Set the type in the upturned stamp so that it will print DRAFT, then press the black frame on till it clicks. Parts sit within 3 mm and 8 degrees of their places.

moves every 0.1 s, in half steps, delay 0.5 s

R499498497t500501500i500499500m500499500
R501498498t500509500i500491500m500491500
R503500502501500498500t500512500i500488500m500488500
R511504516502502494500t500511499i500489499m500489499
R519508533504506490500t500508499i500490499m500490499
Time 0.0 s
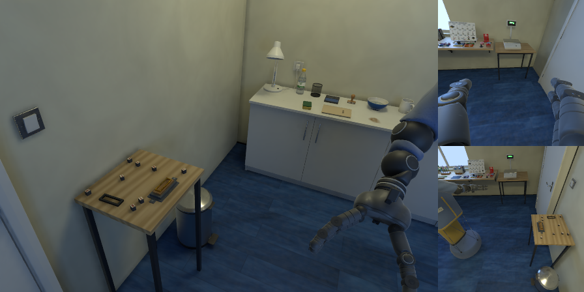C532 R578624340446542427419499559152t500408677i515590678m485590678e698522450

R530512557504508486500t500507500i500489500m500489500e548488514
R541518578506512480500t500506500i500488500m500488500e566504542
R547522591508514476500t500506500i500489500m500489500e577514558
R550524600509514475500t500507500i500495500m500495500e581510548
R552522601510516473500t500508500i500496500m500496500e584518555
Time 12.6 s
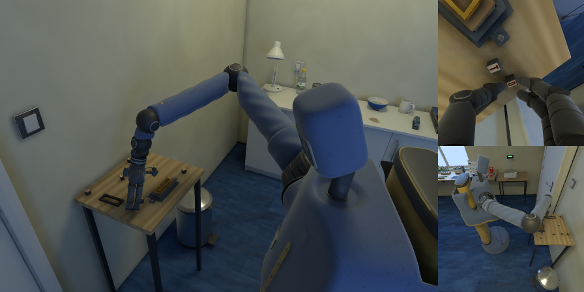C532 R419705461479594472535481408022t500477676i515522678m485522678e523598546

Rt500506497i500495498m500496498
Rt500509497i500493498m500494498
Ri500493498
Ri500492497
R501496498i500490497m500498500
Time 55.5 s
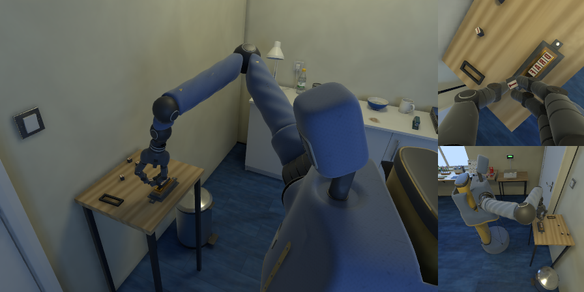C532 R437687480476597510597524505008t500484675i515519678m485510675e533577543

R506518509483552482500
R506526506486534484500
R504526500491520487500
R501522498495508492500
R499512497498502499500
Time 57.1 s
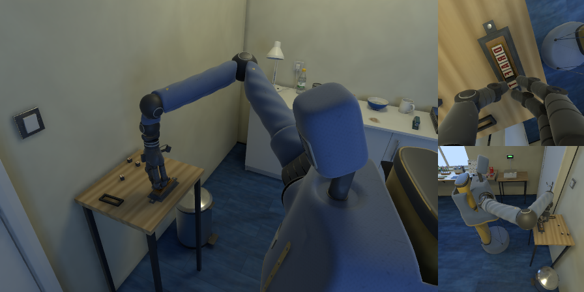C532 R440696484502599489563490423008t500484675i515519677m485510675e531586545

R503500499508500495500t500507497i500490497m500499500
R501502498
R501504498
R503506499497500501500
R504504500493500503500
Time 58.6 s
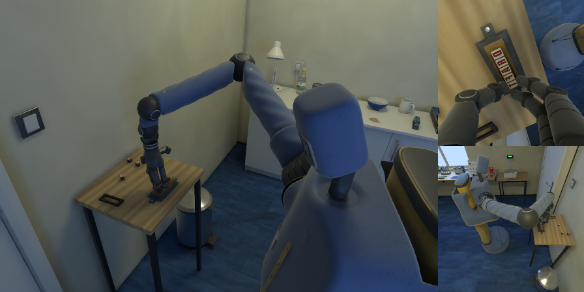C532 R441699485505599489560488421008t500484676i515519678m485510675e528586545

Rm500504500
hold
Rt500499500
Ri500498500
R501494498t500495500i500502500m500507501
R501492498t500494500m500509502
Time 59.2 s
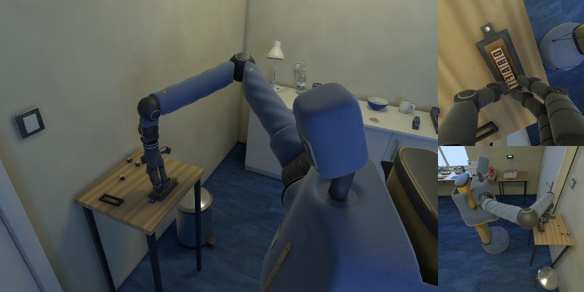C532 R440699485505599489560488421012t500482676i515521678m485511675e528586545

R502484497m500509502
R500474496t500497501
R492462495503500507500m500503501
R479452492509500513500
R472452487513502517500e501474491
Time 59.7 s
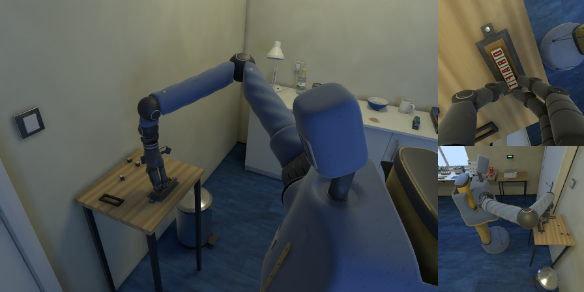C532 R440699485505599489560488421021t500477676i515523678m485518676e528586545

R465458485515502521500
R470468488513500517500
R483482494507500511500
R492490497
hold
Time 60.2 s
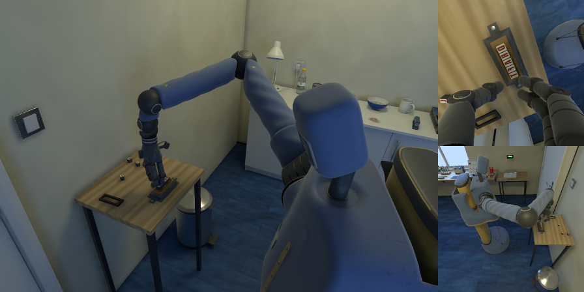C532 R436689484497600494560497420027t500474677i515524678m485524678e530581543

R500496496502500501500
hold
hold
Rt500497501i500504501m500504501
Rt500481505i500519505m500520505
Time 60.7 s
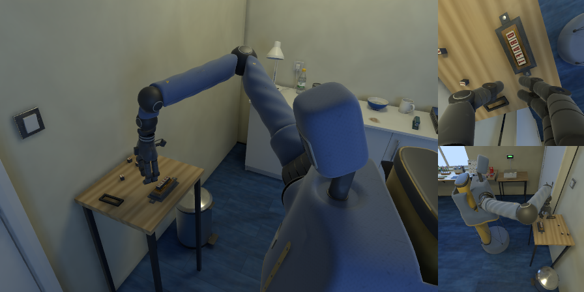C532 R431685482488599500560508420027t500474677i515524678m485524678e529579542

R501498498t500462506i500537505m500537505
Rt500448501i500554501m500555501
Rt500455496i500549496m500549496
Ri500531494m500531494
Rt500484495
Ri500504498
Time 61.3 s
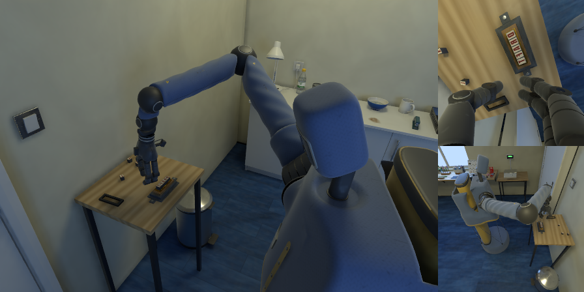C532 R431685482487599501560508420049t500463680i515535681m485535681e529578542

hold
Rt500508500i500492500m500492500
R499496497t500513500i500488500m500488500
R495496497500504500500t500512500i500489500m500488500
R492498495501510503500t500509499i500489499m500489499
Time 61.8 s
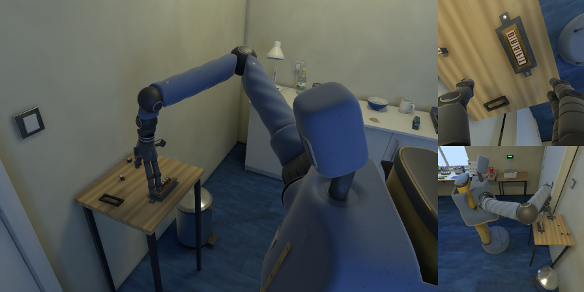C532 R431685482487599501560508420152t500410677i515589678m485590678e529579542

R484498492501514503500t500507500i500489500m500489500
R478496491499518502500t500506500i500489500m500489500
R471496489499524502500t500506500i500488500m500488500
R471498489498526503500t500507500i500488500m500488500e475496487
R469498490500526504500t500508500i500488500m500488500
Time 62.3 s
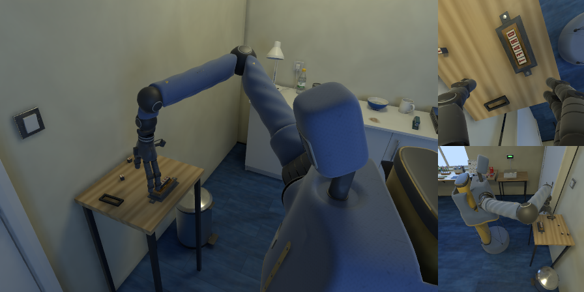C532 R430685482487599501559508420137t500419677i515579678m485578678e528578542

R469496490500526504500t500508500i500488500m500488500
R469496490498524503500t500509500i500488499m500488499
R469496490498524503500t500509500i500488494m500488494
R469498490496526502500t500510500i500488488m500488488
R469496490496526502500t500510500i500488484m500488484
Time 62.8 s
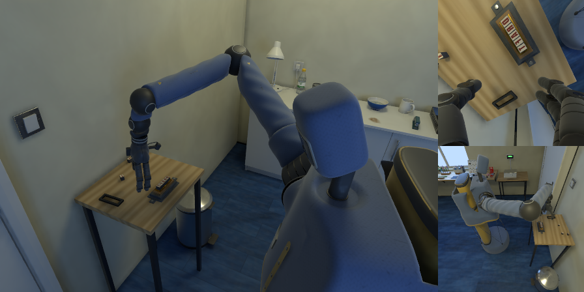C532 R423685480486599503540509409106t500431677i515559678m485559678e520577537

R469496490496526500500t500510499i500496493m500496493
R469498490496526500500t500511491i500497493m500497493e470500481
R467498489495524497500t500512486m500499497
R467496489494524494500t500511485i500500499m500500499
R468502491494526494500t500506498i500498499m500498499
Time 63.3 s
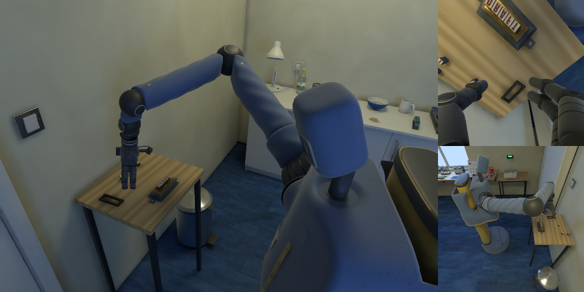C532 R413685478484599504516507401072t500445677i515539670m485539669e513577534

R469510490494526494500t500498503i500500499m500500499
R469520490497526493500t500500499
R469534490498524492500i500500499m500500499
R470546491498520492500t500504496i500497499m500498499e451528476
R476552492497518493500t500501496i500500501m500501500e458530481
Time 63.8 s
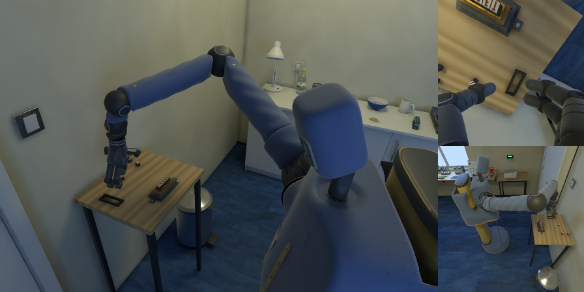C532 R404685475489599503491502400050t500463662i515535661m485535661e503577527

R485546493498512496500i500501501
R493538496499506497500m500501501
R498524499i500501500
R501512498500502500500
hold
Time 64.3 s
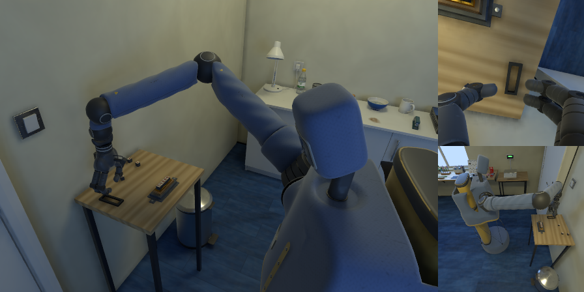C532 R395695474498600501469500405046t500464661i515533659m485533659e490582521

hold
R501498498
hold
hold
hold
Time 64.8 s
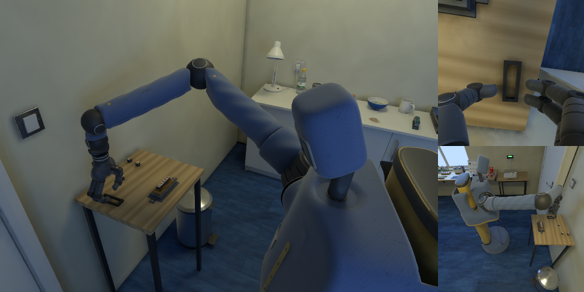C532 R393703473500600500464500407048t500464659i515534660m485534660e487586520

R502498497
R502502497
R501508498
R503516499
R504522498
R502526497
R499524497
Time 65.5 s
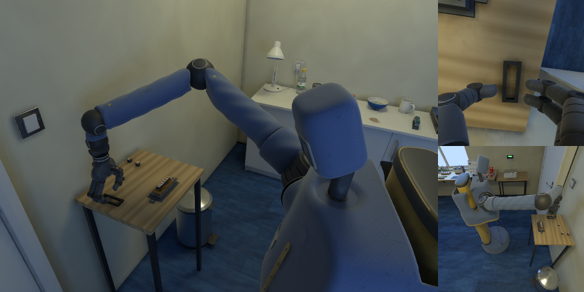C532 R393703473500600500464500407048t500464659i515534660m485534660e487587520

R501518498
R501510498e496506500
hold
R503502499
hold
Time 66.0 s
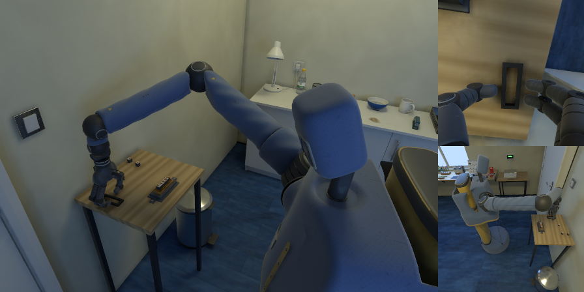C532 R394710473500600500464500407048t500464659i515534660m485534660e486591520

Rt500508500i500492500m500492500
Rt500501500i500499500m500499500
Rt500506498i500495499m500495499
Rt500508497i500493498m500493498
R501502498t500509497m500492498
Ri500494499
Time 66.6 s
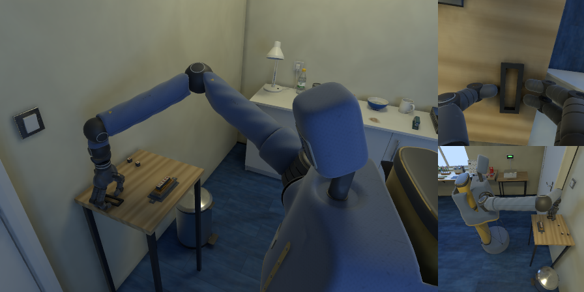C532 R393712473500600500464499407047t500464658i515534660m485534660e486591521

R503500499t500507498i500494499m500494499
hold
Rm500493499
Rt500507498i500493499
hold
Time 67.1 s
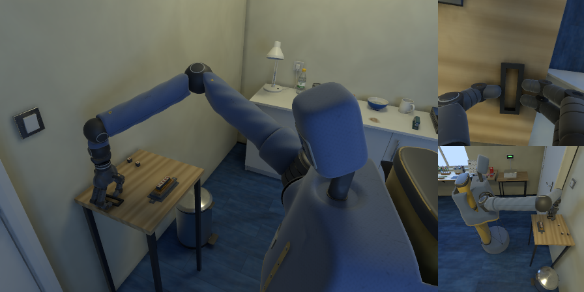C532 R393712473500600500464500407034t500471657i515528658m485528658e485591520

hold
R503498499
R504490500502498501500
R510472499503494507500
R519450503504488512500t500509497i500492498m500492498
R537432509508474517500
R554420515510460518500e582458542
R573424522514446516500e596458546
R587436527519434512500
R591454529520428506500
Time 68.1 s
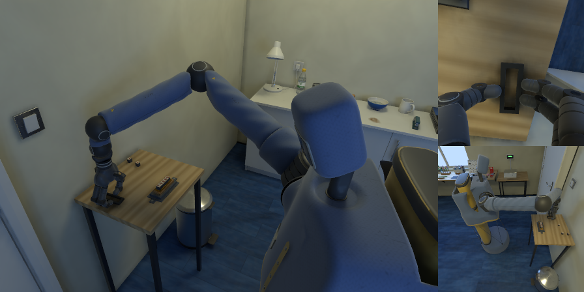C532 R395707474495600502469500405033t500471658i515527660m485527660e490588523

R592474530520426498500
R593490533516426489500e578506537
R590500533514426481500e566504530
R585510530508428476500e553512524
R577518527503436473500e541518521
